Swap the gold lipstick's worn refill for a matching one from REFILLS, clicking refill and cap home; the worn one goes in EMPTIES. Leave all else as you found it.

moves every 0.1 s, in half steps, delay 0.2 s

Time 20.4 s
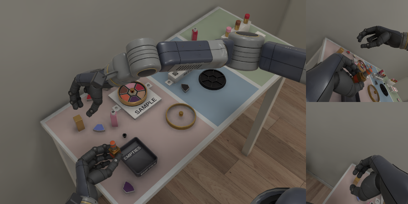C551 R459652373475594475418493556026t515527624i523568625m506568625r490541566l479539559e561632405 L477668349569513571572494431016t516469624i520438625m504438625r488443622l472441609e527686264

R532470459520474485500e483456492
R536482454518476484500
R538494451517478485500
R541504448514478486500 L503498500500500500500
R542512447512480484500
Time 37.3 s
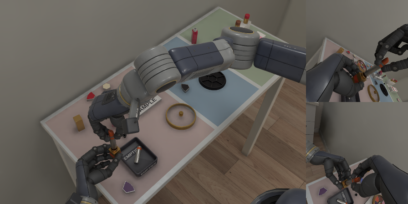C551 R477649351505600498402505521006t514535624i524555626m506555625r490543556l478542551e554624397 L477668349569513571572494431016t516469624i521438625m504437625r488443622l472441609e527686264

R501510498
hold
hold
R504498501500500500500
hold
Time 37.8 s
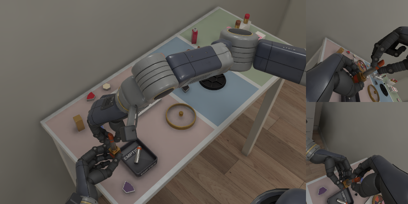C551 R477651350505600500402505521006t514535624i524555626m506555625r490543556l478542551e553625397 L477668349569513571572494431016t516469624i521438625m504437625r488443622l472441609e527686264

R503498500
hold
hold
R503496502
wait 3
R503510500t503514496i498492497m499494498
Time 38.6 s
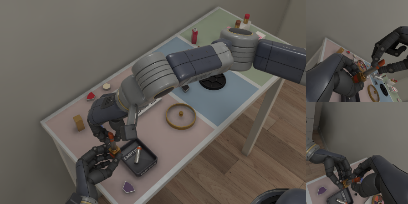C551 R477651350506600500402505521006t514535624i524555626m506555625r490543556l478542551e553625397 L477668349569513571572494431016t516469624i521438625m504437625r488443622l472441609e527686264

R504518498t503517494i498490496m499493497
R503522500t503518494i497489496m499492496
R503522500m500492496
R504522501
R504518501
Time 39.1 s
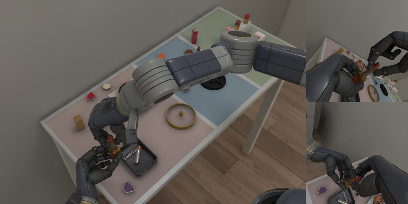C551 R477656350506600500402505521004t514536624i524555626m506554625r490543556l478542551e554628397 L477668349569513571572494431016t516469624i521438625m504437625r488443622l472441609e527686264

R503514500e503504502
R503516500t503518493i497487495e503504502
R504518501t503521492i497486494m500491496e503506502
R504522501t503524491i497485494m499490496
Rt503525490 Lt506473489r500501500
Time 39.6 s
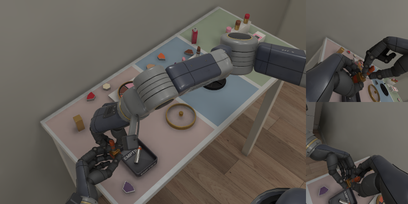C551 R477659350505600500402505520004t514535624i524555626m506554624r490543556l478542551e555629398 L477669349570513571572494431016t514469624i521438625m504437626r488442622l472441609e527686264

Rm499491495
Ri495486494m500493496
Ri495487494m500492495
Lt507476491i499514495
R504506501t503520492i495489495m501493496 Lt507479493i500513496m500509496
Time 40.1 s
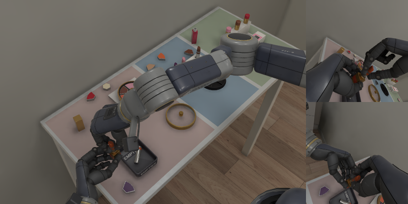C551 R477660350505600500402505520000t514538624i526554626m505552624r490543556l478542551e555629398 L476669349569513571572494431016t513468624i521438625m504437626r487442622l472441609e527686264

R503500502t503518493i495489496m501494497 Lt506485495i500509497m500507497
R503496502t503517494i496489496 Lt502495499i500503499m500502499r500501500
R504494501t501515494m500494497 Lt499501500i500499500m501499500r500499500l500499500
R503496500t501515495i496488495m500494497 Lt499502500i500499500m501498500r500497500l500497500
R503498500t501514495 Lt499503500i500498500m500497500r500495500l500496500
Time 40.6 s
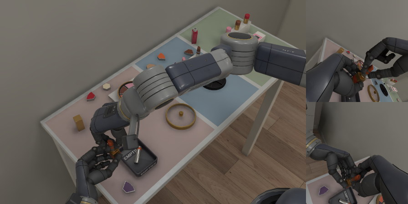C551 R477658350505600500402505520001t515538623i526557626m506552624r490543556l478542551e555629398 L477668349570512571572494431018t514469624i521436625m504436626r487442622l472441609e527686264

Rt500511496i496489496m500496497 Lt500504500i500497500m500496500r500495500l500495500
Rt500509497i497490497m500497498 Lt501509500i500490500m500492500r500486500l501489500
Rt499509497 Li500492500r500487499l500489500
Ri496489496 Li500495500m500496499r500490499l500490500
Lr500497499
